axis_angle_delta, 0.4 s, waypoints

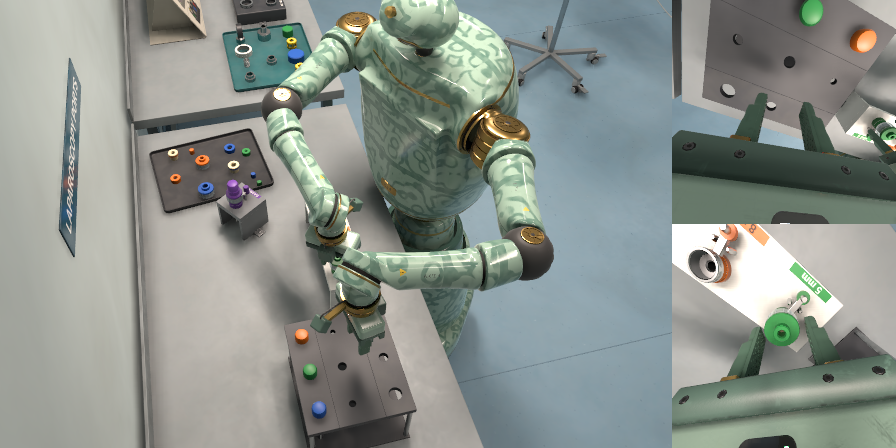R 422 135 127, -12 -4 -99, -49 87 2, 48. L 539 363 231, 0 0 -100, -23 -97 0, 40. Base. Camera 920 810 1254, -38 -52 -76, -80 59 0

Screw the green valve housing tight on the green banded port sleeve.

right position: -0.6 -0.4 0.9; rotation: 0.34 -0.94 -0.07 7.0
left position: 0.0 0.0 0.0
